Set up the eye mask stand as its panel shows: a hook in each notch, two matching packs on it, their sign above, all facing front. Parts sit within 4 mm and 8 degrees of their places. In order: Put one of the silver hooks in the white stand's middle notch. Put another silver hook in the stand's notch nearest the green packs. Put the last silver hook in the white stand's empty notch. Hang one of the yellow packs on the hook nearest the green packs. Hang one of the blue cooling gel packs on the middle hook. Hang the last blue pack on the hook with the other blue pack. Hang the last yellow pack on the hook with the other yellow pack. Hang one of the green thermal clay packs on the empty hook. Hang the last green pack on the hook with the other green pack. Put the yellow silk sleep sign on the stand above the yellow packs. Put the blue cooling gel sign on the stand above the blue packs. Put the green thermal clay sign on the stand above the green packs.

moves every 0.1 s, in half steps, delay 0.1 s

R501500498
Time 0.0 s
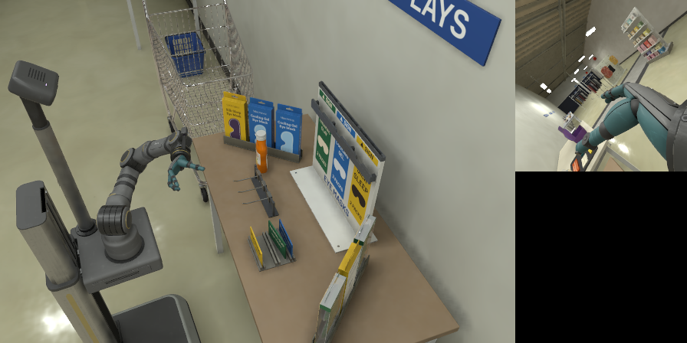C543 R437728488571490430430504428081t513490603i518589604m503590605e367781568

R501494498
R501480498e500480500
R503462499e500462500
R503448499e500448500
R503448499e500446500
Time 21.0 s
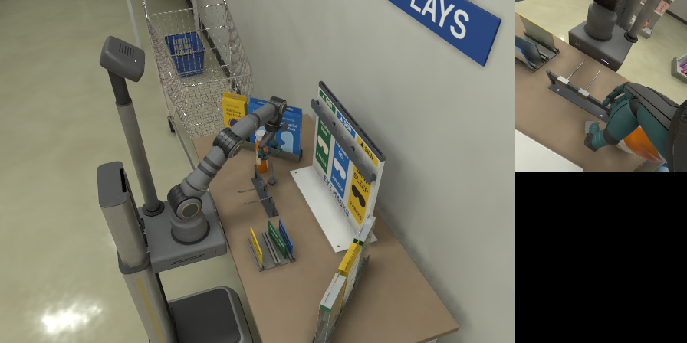C543 R503796588538590479408534478025t513514590i513565592m505537562e463740543

R531504509519546511500e546540479
R533506510521546511500e544540478
R532508512521546511500e542540474
R532512512521546511500e539542471
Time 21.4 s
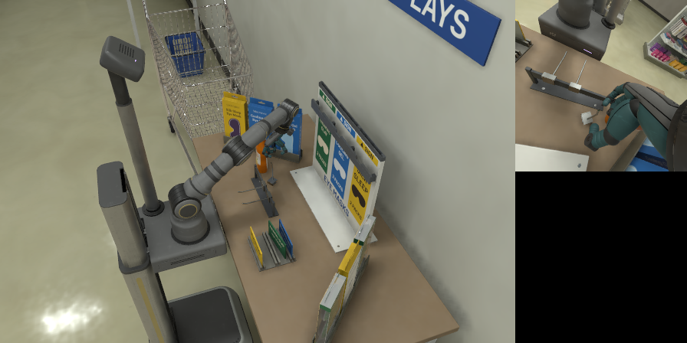C543 R508797590527594480405529506025t513514590i513565592m505537562e471746540

R530516511521546511500e538538468
R528522512522546510500e534536462
R524526510519546511500e532534457
R518538510519546512500e532538451
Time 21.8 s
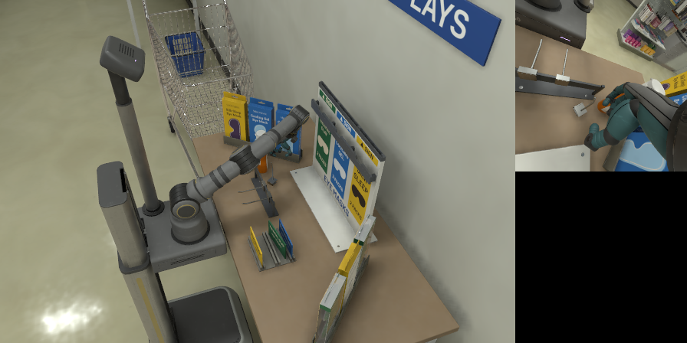C543 R512800592517597486408521534025t513514590i513565592m505537562e477753535

R511550509515546515500e532542451
R503562508510542517500e531550454
R493568506503536519500e527556462
R484572502498526519500e526562470
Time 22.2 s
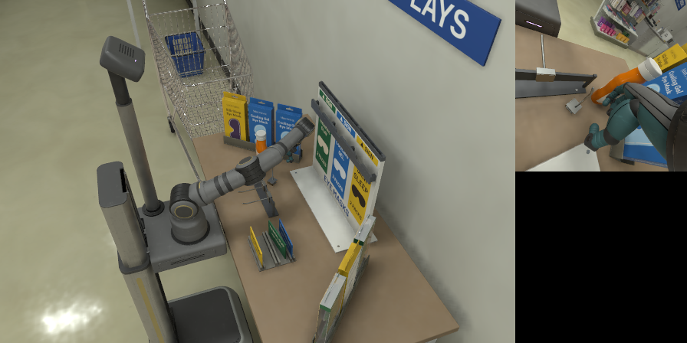C543 R513808594506599490418510557025t513514590i513565592m505537562e482759528

R477570499494518519500e521562481
R473568497491510520500e515558491
R471566496489508521500e510548502
R473560497489504519500
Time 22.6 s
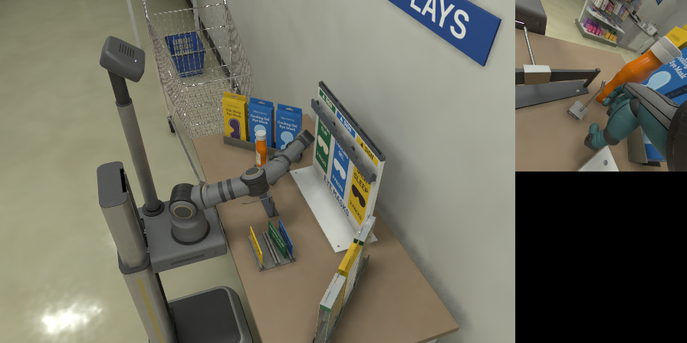C543 R510820594493599486424504565025t513514590i513565592m505537562e486769524

R477550497491504516500
R484534497493502510500
hold
hold
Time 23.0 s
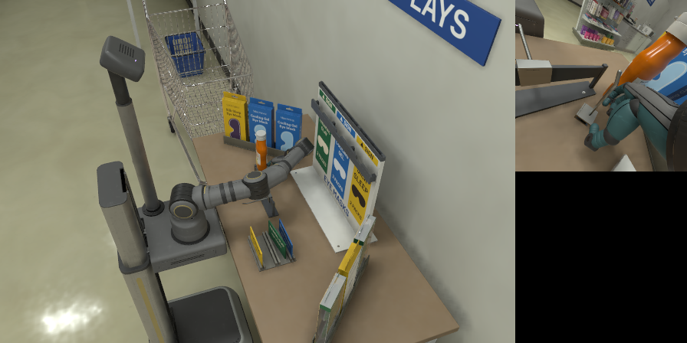C543 R506828594485597482425501566025t513514590i513565592m505537562e487774525

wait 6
R500498500
hold
hold
hold
R496508500
R493516501502500501500
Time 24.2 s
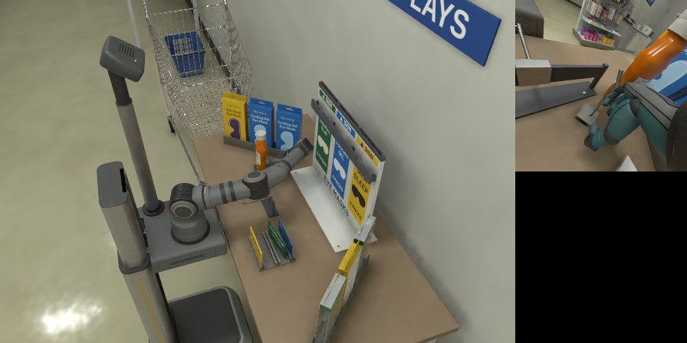C543 R505828594484597481425501566025t513514590i513565592m505537562e487775526

R491526500
R491528500502502501500
R494528499
R496524500
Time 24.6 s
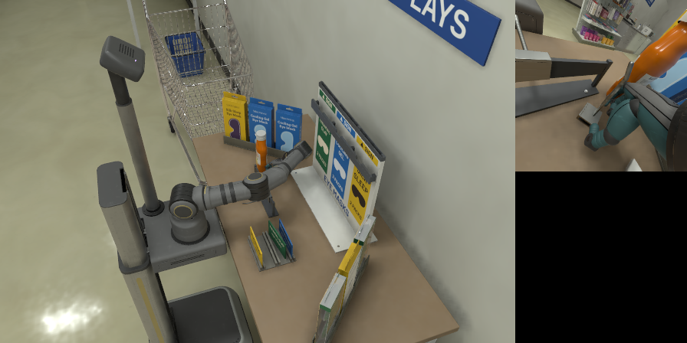C543 R504832594484597482425500567025t513514590i513565592m505537562e487776525

hold
hold
hold
Rt500502500i500497500
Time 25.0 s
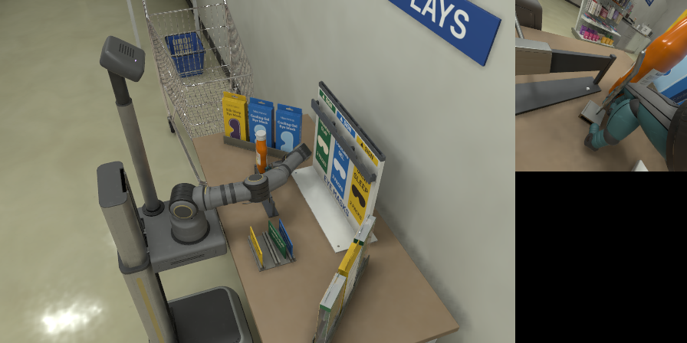C543 R503835594484597482426500567025t513514590i513565592m505537562e487777525

Rt501504500i501495500
Ri501495500
Rt501504500i501495500
Rt500502500i500495500
Rt500502500i501495500
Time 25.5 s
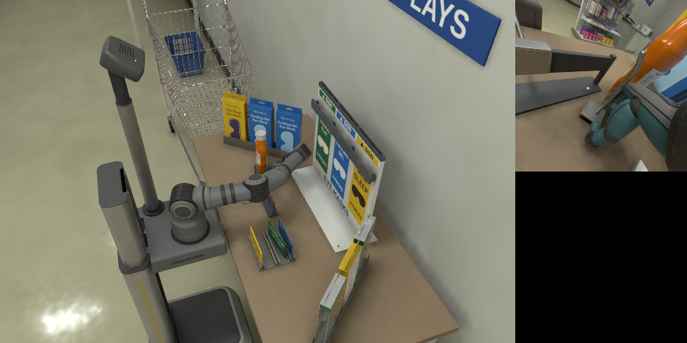C543 R504835594484597482426500567019t514517590i514560592m505537562e487777525

Rt500499500i500499500
Rt500501500i501498499m500500499
Rt500503499i500497498m500500497
hold
Rt500504499i500495499m500500497
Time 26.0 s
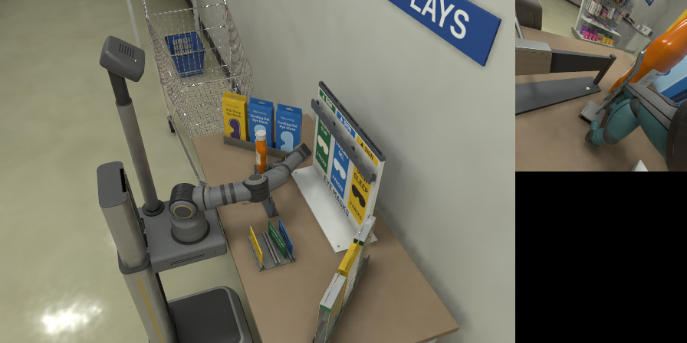C543 R504834594484597482426500567016t514518591i514557591m505537561e487777525

Rm500500497
hold
Rm500500497
hold
hold
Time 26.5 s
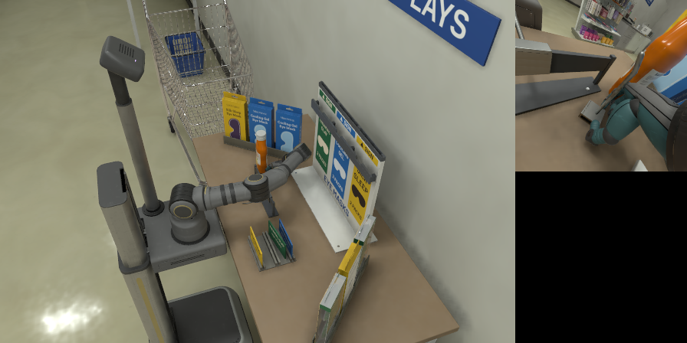C543 R504834594484597482426500567016t514519591i514558592m505537556e487777525

Rm500501498
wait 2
R502494496
R504488495
R506478492
R508470492
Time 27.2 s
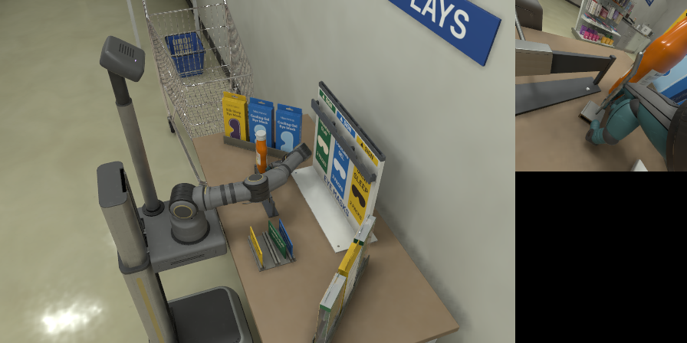C543 R504834594484597482426500567016t514519591i514558592m505538554e487777525

R506468492i501495498
R505472493t500501499i501496499m500499501
R504482495m500499502
hold
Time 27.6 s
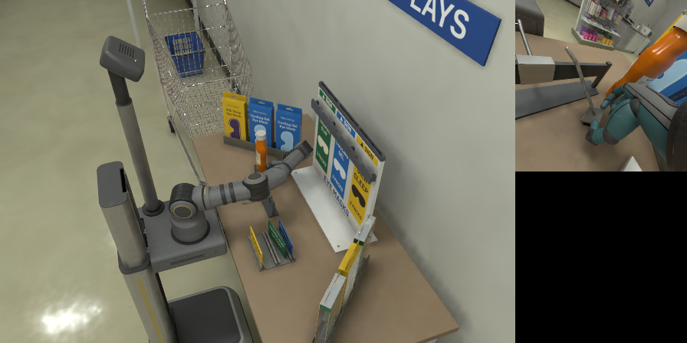C543 R505829593484597482426500567016t514519591i514558592m505538554e487775524

Rm500500502
hold
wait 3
R501504498
R500506500
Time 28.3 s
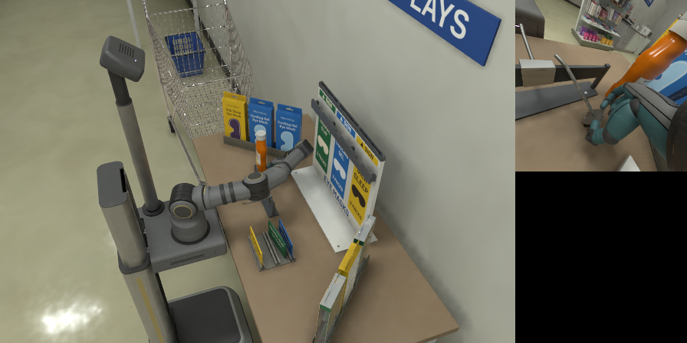C543 R505828593484597482426500567016t514519591i515557593m505537557e487775524

R503510503
R508510508
R512510512
R514512513
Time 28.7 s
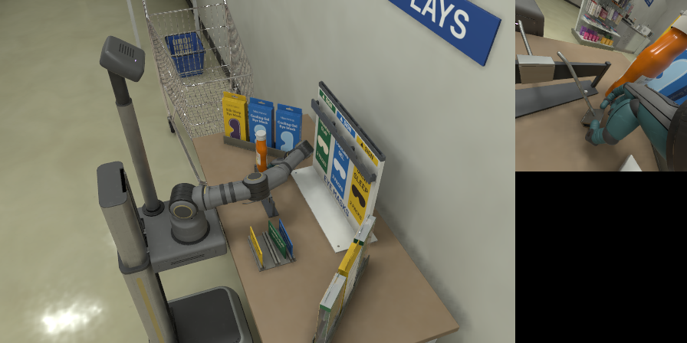C543 R505830593484597482426500567016t514519591i515557592m505537557e487776525

R513512514
R512514512
R510512511
R511512509
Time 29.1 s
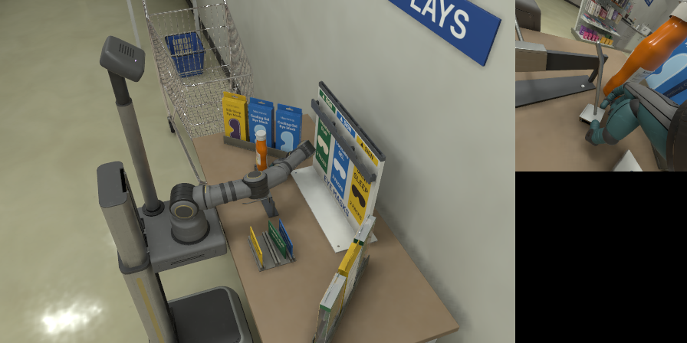C543 R508832596484597482426500567016t515519591i515557593m505537557e487778529

R508510506
R507506503
hold
R504500500
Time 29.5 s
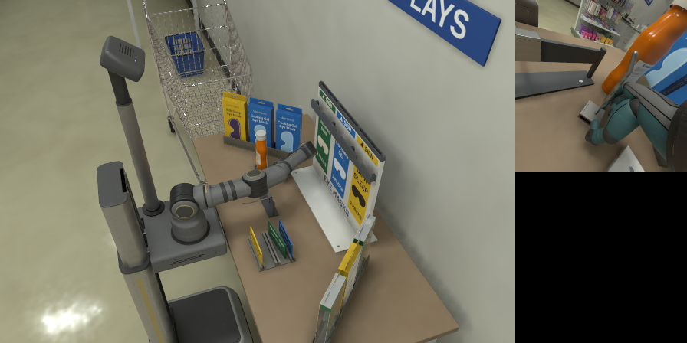C543 R509834597484597482426500567016t515519591i515557593m505537557e486780533

hold
hold
hold
Ri500497498
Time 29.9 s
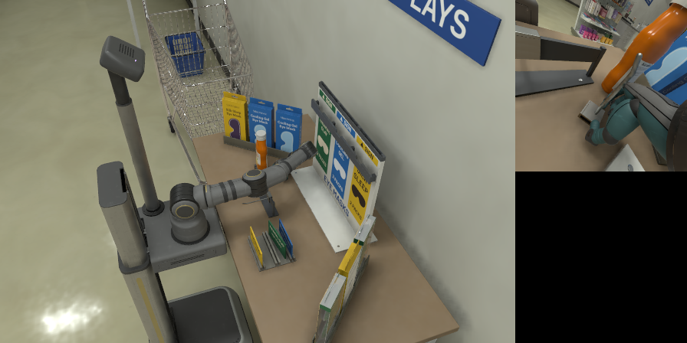C543 R510834597484597482426500567016t515519591i515557593m505537557e486780533

Rt500501500i500499500
Rt500499500i500501500
Rt500498500
Rt500497500i500502500
Rt499495500i499507500m500500502
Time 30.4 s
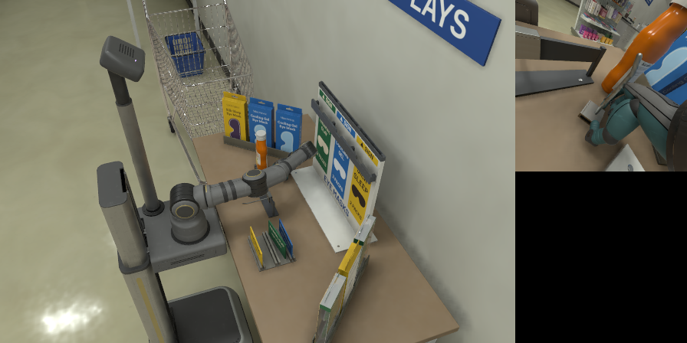C543 R510834597484597482426500567017t514518591i514558592m505537557e486780533

Ri499507499m500500503
Rm500500504
Rm500500503
Rm500500503
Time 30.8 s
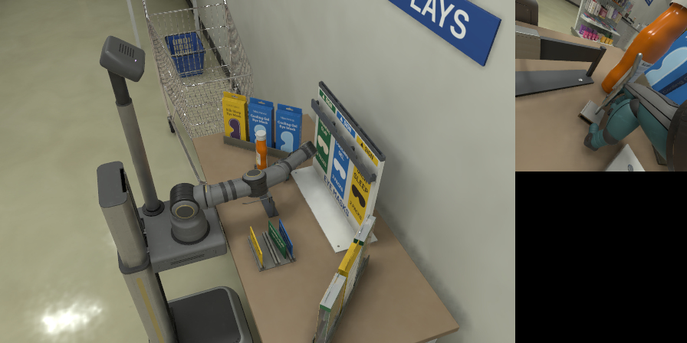C543 R510834597484597482426500567025t514513591i514565592m505537560e486780533

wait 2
Rt499498500i499503500
R499492497t499497500
R501482498
R502462496
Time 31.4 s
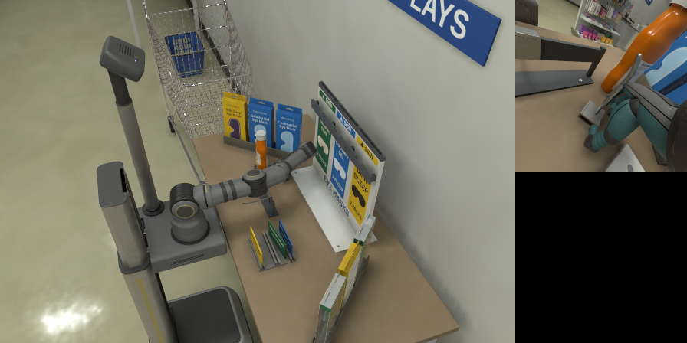C543 R510833597484597482426500567029t513511591i513568592m505537562e486780533

R504444495t500498500i500502500
R503430493503500499500t500494505i500507506
R503424493505500498500
R502424490507500494500i500505505
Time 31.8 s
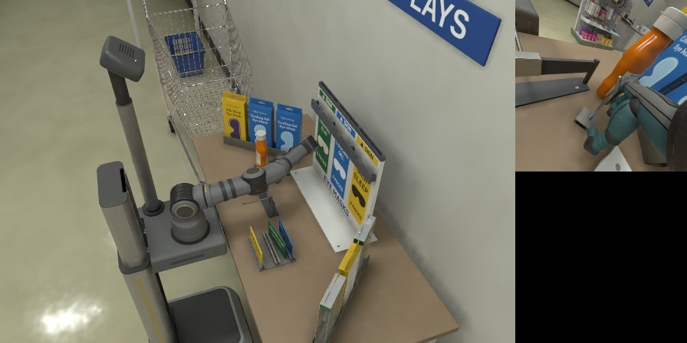C543 R510825597484597483426500567035t513507593i513572595m505537562e486776533

R500428489510500491500t500497503
R500440491
R499458493507500494500t500499501
R499476497
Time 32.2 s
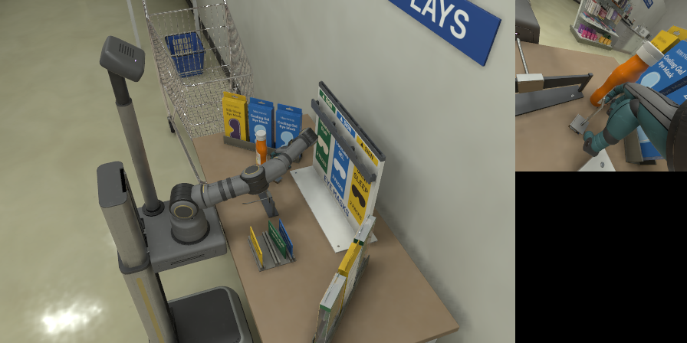C543 R510814595488599487426500567040t513503597i513575598m505537562e486770528

hold
hold
R501498498
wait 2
Ri500501501
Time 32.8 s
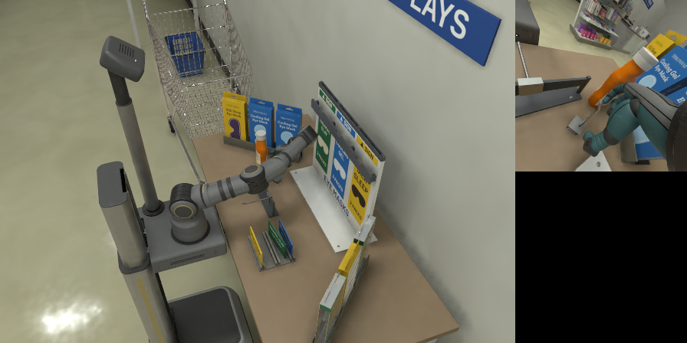C543 R510812595489599488426500567040t513503597i513576598m505537562e486768527

Rt501497503i500504504
Rt501492506i500509506
Rt500488506i500511505
Rt501490503i500509502
Rt500495501
Rt500497500
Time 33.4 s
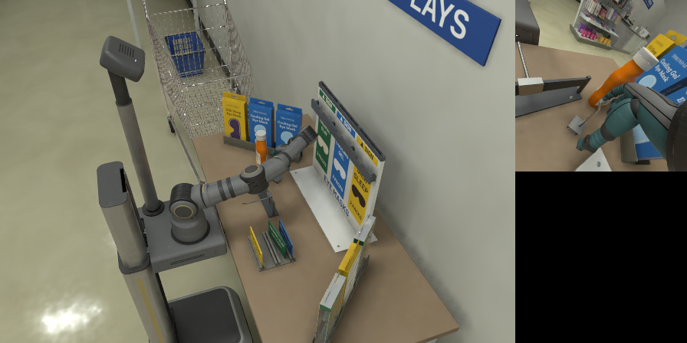C543 R510812595489599488426500567058t513492603i512588604m505537562e486768527

Rt499498500
hold
hold
R496498494504500495500t500509501i500490502
R491498490510500491500t500512501i500484502e506496457
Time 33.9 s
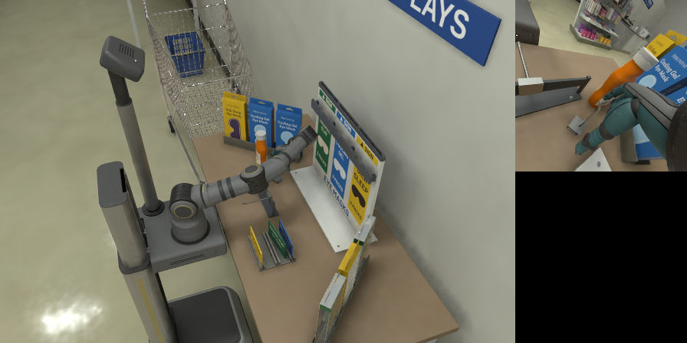C543 R510812595489599488426500567061t513489603i512589604m505537562e486768527

R482494481518500484500t500512501i500484501e506496420
R474494475525502478500t500512500i500488500e500494393
R469494471532502472500t500512500i500490500
R468496469532502470500t500511500i500495500
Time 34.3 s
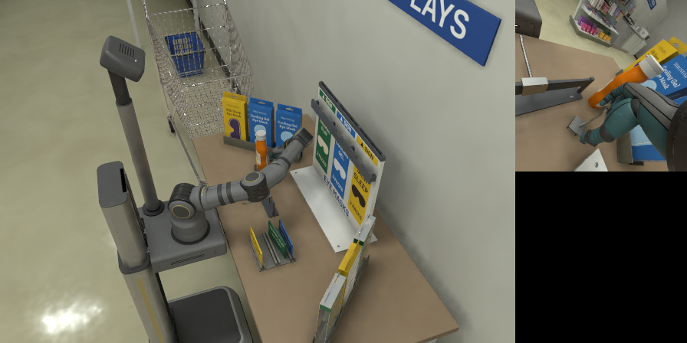C543 R508812593498600498426500567037t513504605i512571605m505537562e486767516

R469506471532502470500t500505500i500496500
R473516477529502473500t500503500
R481526488524502480500t500501500i500497500
R491532496519500486500t500505499i501492499m500500498
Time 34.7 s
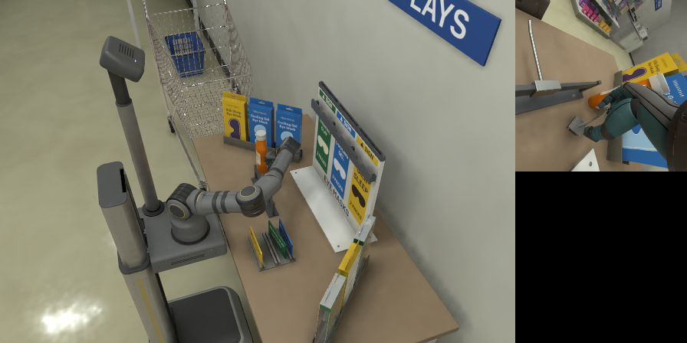C543 R504813589515598515427501568027t513512605i512566605m505537562e483766498

R498536504513500490500t500499500i500499500m500499500
R502538505510500491500t500501500i500502500
R502538505508500492500t500499500m500500501
R502538505508500492500
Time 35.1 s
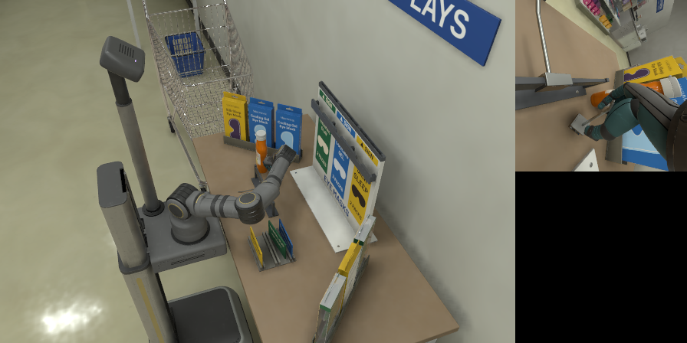C543 R503818590521595523427500569025t513513604i513564605m505536562e482769493

R502538505508500492500
R502536505508502492500
R502532505507502494500
R502528505506500496500
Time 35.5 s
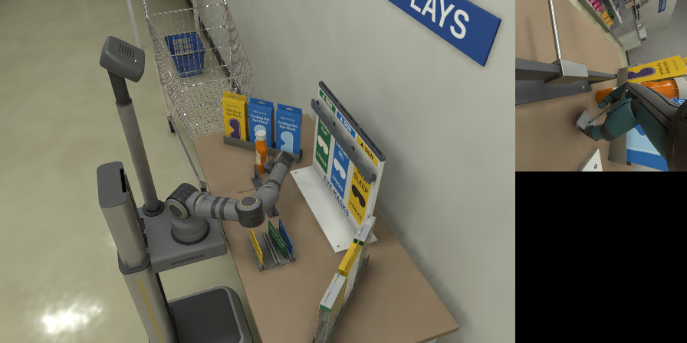C543 R504825591525593527427500569025t513513604i513566605m505537562e482772491

R503518503503500497500
hold
hold
hold
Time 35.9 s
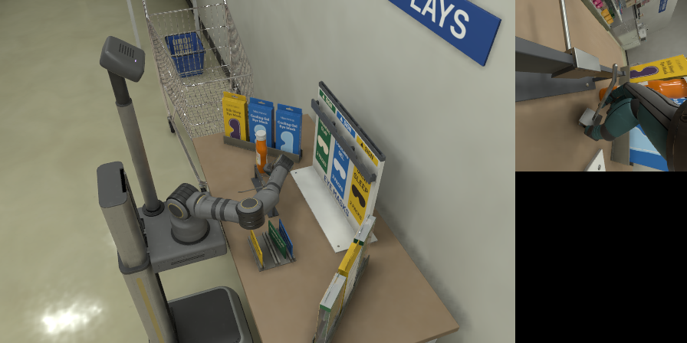C543 R504828592527592528427500569025t513513604i513566605m505537562e482773491

hold
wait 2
R500504500500498500500
R503508499499496502500
R504514500497492503500
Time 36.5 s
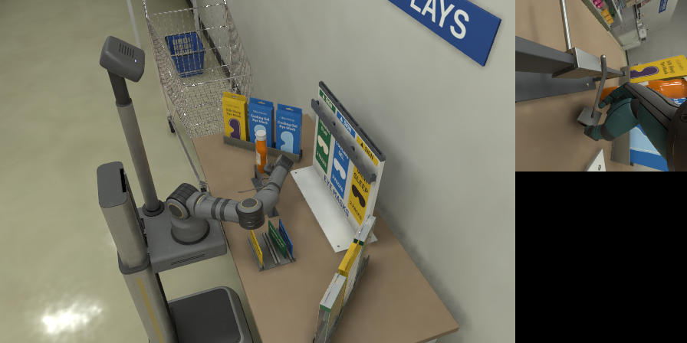C543 R504828592527592528427500569025t513513604i513566605m505537562e482773491

R506516501496490505500
R504516502496490505500
R504514502496492505500
hold
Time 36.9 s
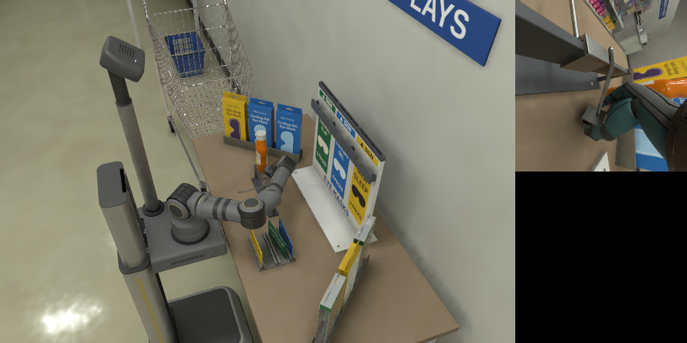C543 R505831592523593528424499565025t513513604i513566605m505537562e484776493

hold
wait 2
Rt500505500i500495500
hold
hold
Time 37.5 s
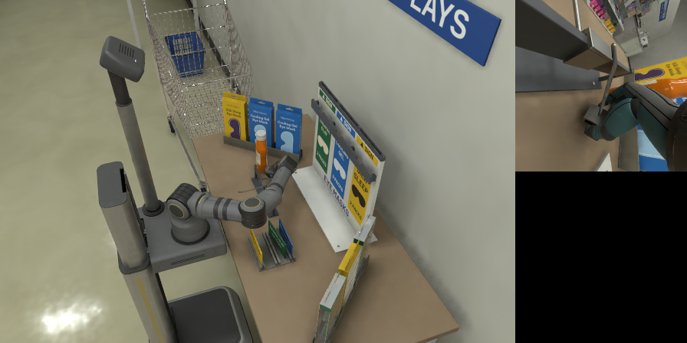C543 R505831592522594527423499564023t513515604i513564605m505537562e484776494

Rt500504500i500495500
Rt500503500i500495500
Rt500503500
Rt500501500
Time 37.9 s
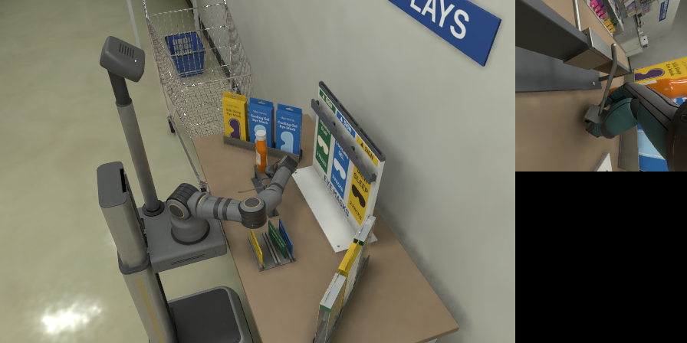C543 R505831592522594527423499564016t513519604i513559605m505537562e484776494

Rt500503499i500497499
Rt500507498i501493498m500500497
Rt500509498i501491498
Rt500509498i501491498
Rm500500497
hold
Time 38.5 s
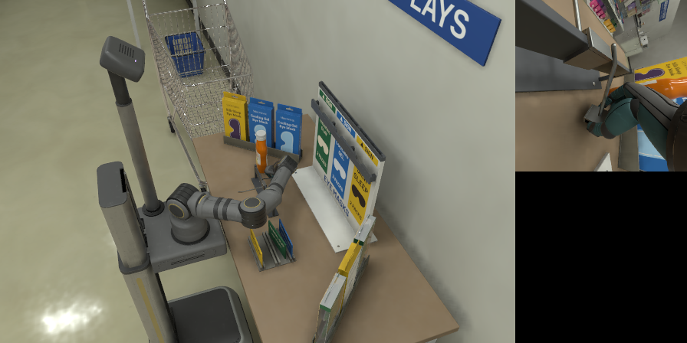C543 R505831592522594527423499564014t512520604i513557605m505537560e484776494

Rm500500497
hold
Rt501509498m500500497
hold
hold
Rm500500498
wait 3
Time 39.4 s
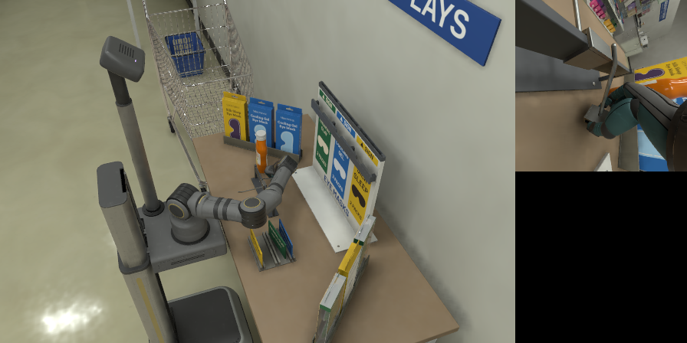C543 R505831592522594527423499564014t513520604i513557605m505537553e484776494

R502494501497500503500
R504490502491502507500
R507482503484502513500
R511476505479504517500
R511476505479504517500
